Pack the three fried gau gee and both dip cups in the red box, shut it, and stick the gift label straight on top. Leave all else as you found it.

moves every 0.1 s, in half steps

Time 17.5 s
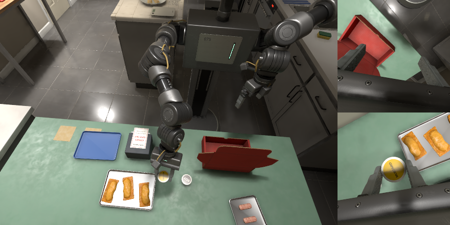C554 R499680295489589456403500524048e485607387 L589645370500600500587500549110e639554403

B521501577
R502498501 B520501573
B519501567
R499498502 B516501559
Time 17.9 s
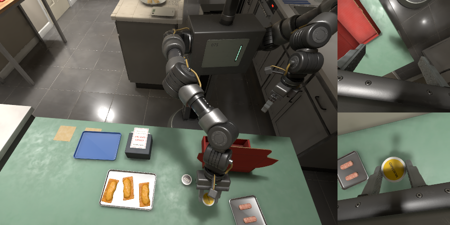C554 R541680277499589455400500503048e508607363 L613645368500600500575500566110e656554411

B513501549
R496498502 B510501538
L496498502 B508500526
R494498501 B504500512
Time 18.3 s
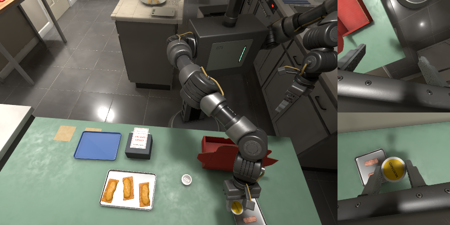C554 R562680271503589455400500493048e523607352 L625645369500600500568500573110e664554418

R493498500 L494500498
L494498501
hold
hold
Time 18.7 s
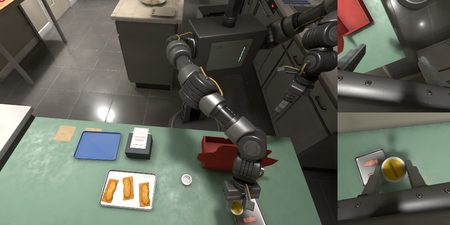C554 R561680271503589455400500493048e523607351 L624645370500600500568500573110e664554418

hold
hold
hold
hold
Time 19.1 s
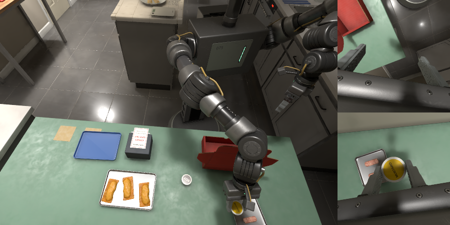C554 R561680271503589455400500493048e523607351 L624645369500600500568500573110e664554418

R499500502
hold
hold
R505488508
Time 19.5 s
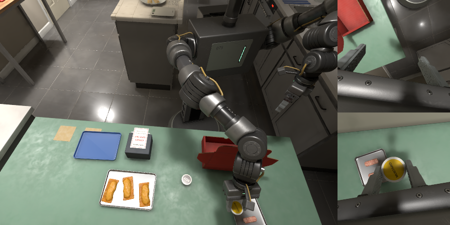C554 R561680271503589455400500493048e523607351 L624645369500600500568500573110e664554418

R512472522
R522446536498498499500
R529420547499496497500
R532398554499496494500
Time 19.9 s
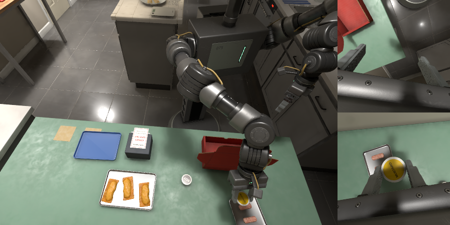C554 R566668278505589454400502492048e520599353 L624645369500600500568500573110e664554418

R534388562499496494500
R533388571497496493500
R530394579497494493500
R531402589498494492500
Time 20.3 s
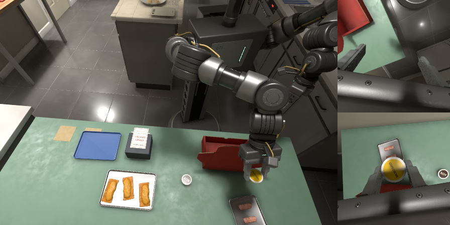C554 R572646293511587452401506488048e515584359 L624645369500600500568500573110e664554418

R535412597498494492500e478424545
R544426605499494494500e493422551
R552442610499494497500e513434546
R558486602e525456535
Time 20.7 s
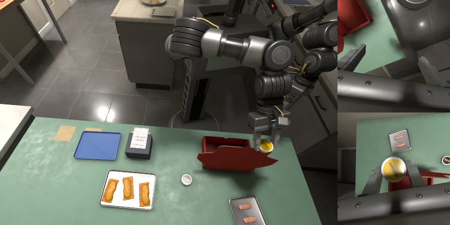C554 R581633314516586451402509484048e512570368 L624645369500600500568500573110e664554418

R551548583502496501500e535486513
R538600558502496504500e538518489
R525628538503496507500
R515634524505498508500
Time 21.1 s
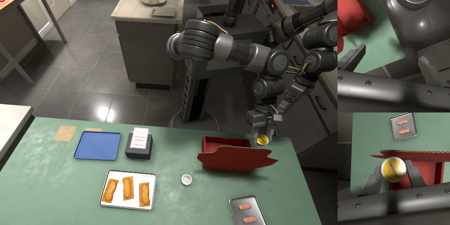C554 R588652325514587453402506482048e520572367 L624645369500600500568500573110e664554418

R510636518505498508500
R506636513505498508500
R503636509503498507500
R501626506501498506500
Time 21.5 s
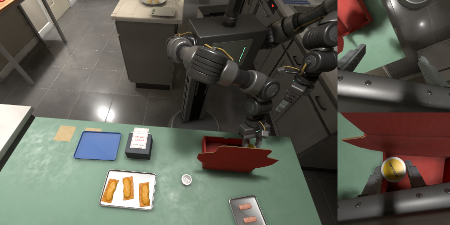C554 R589679327510589455402502481048e528587359 L624645369500600500568500573110e664554418

R501610503502500504500
R501590503501500503500
R499568502
R501544503
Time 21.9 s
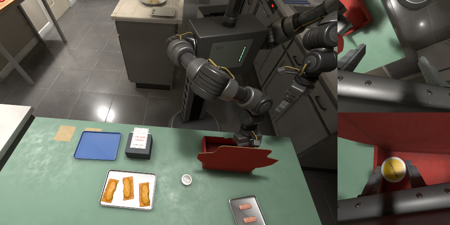C554 R589696327508589455402500481048e532601355 L624645369500600500568500573110e664554418

hold
hold
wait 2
R499502502
R496516502
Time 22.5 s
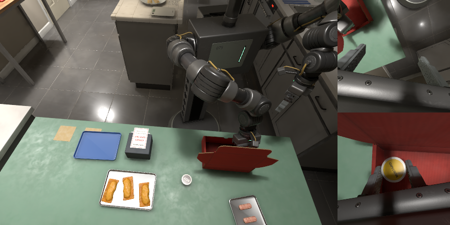C554 R589698328509589455402500481048e532603354 L624645369500600500568500573110e664554418

R495532504
R496548502
R499554502
R500550500
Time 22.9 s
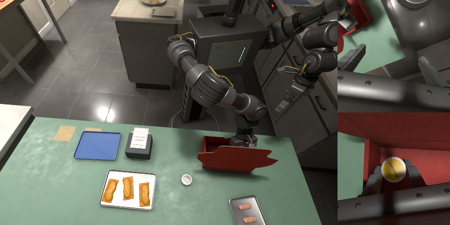C554 R588706328509589455402500481048e533609353 L624645369500600500568500573110e664554418

R500540500
R500530500500498500500
R499524502500498500506
R498514499500500500500
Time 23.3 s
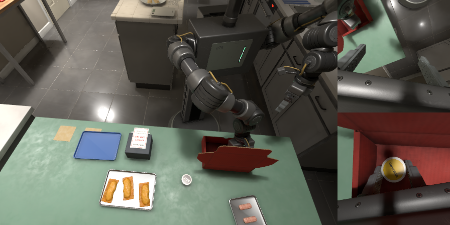C554 R588713328509589455402500480048e534614352 L624645369500600500568500573110e664554418

hold
R500500500
hold
hold
R500476500
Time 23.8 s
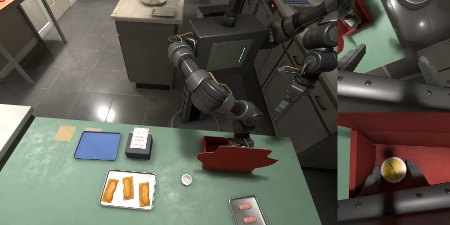C554 R588714328509589455402500481054e534615352 L624645369500600500568500573110e664554418

R500450500e496456507
R500422500
R499406502500500500506
R497390501
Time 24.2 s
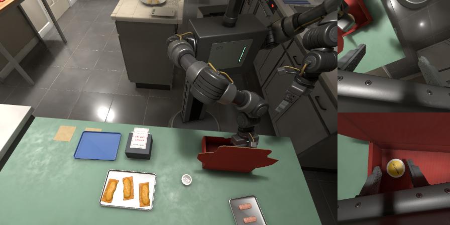C554 R588698328509589455402500481054e532604354 L624645369500600500568500573110e664554418

R492382502502498501500
R481378504504490505500e459408526
R464376508506478509500
R438386515508470513500
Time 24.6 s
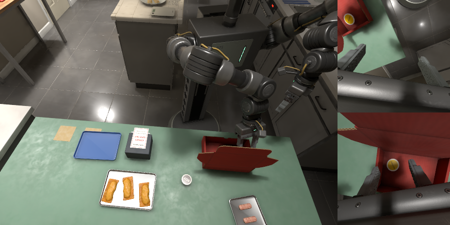C554 R583673329510590459404497471060e524587358 L624645369500600500568500573110e664554418

R414406518510464514500
R390436519510460514500
R375466519511456512500
R367494518511456512500e356498524
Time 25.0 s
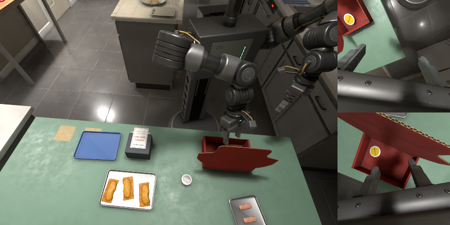C554 R562662333512594468417492445060e500577363 L624645369500600500568500573110e664554418

R365512513512454510500e361512527
R365522506512454510500
R370526494512454508500
R374534473511454505500
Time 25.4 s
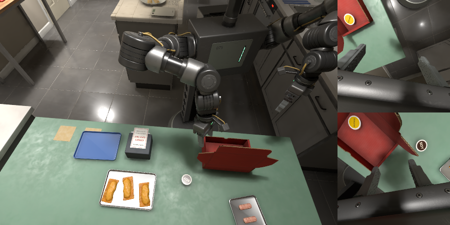C554 R535666333515597479439493421060e473582368 L624645369500600500568500573110e664554418

R387540450512456503500
R411550428511458502500
R437562409509460501500
R468580406506468499500e529560455
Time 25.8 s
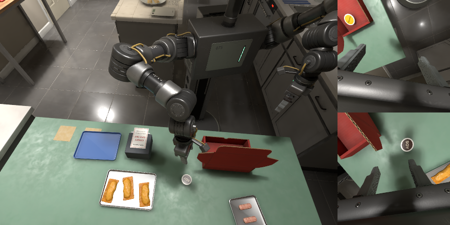C554 R519677318519598491463499407060e463592368 L624645369500600500568500573110e664554418

R491592411503478499500
R506600432502488501500
R514596452
R516578475
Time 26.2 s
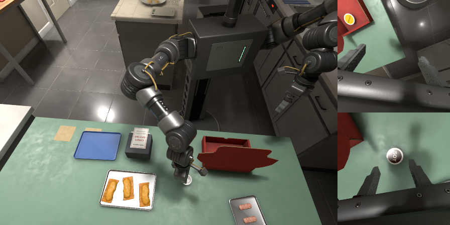C554 R519696305519598495470501405060e472605359 L624645369500600500568500573110e664554418

R515554488
R509528497498500499500
hold
hold
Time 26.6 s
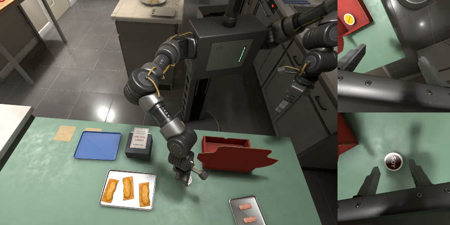C554 R521701305520598494470500405060e474609356 L624645369500600500568500573110e664554418

hold
hold
R500520504
R498542506
R500556504
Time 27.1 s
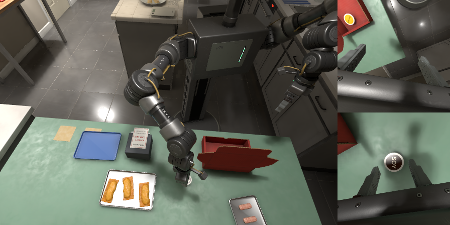C554 R521705305520598494470500405060e474612356 L624645369500600500568500573110e664554418

R504552500
R507544500
R508532498
R503518499
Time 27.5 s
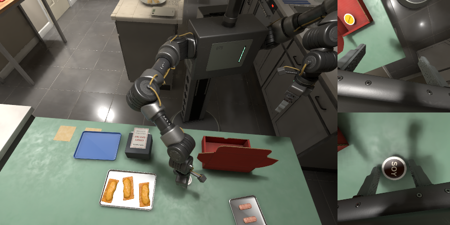C554 R522714305520598494470501405060e475617355 L624645369500600500568500573110e664554418

hold
R500500500
R500498500498500499497
R500498500500500500496
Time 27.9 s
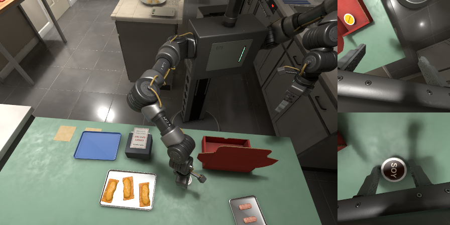C554 R522715305520598494470500405060e475618355 L624645369500600500568500573110e664554418

R500500500500500500500
hold
R500500500500500500497
hold
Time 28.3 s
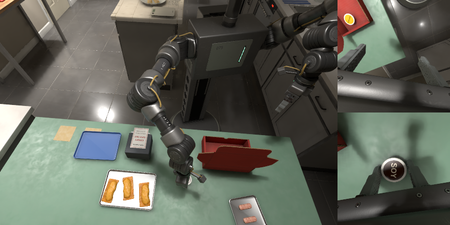C554 R522715305520598494470500405053e475618354 L624645369500600500568500573110e664554418

R500498500500500500497
hold
R502500501500500500497
hold
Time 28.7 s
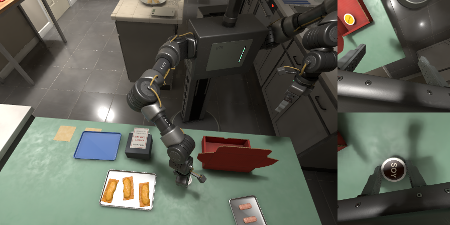C554 R522715305520598494470500405048e475618355 L624645369500600500568500573110e664554418

hold
hold
R500478500
R500454504
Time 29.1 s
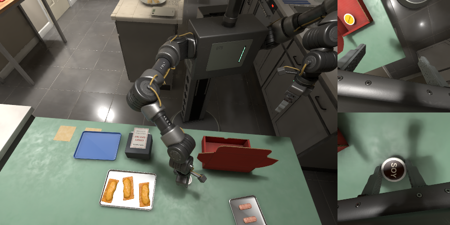C554 R522712305520598494470500405048e475617355 L624645369500600500568500573110e664554418

R494434524
R490428553500502500500
R487422582500512500500
R491420599501522498500
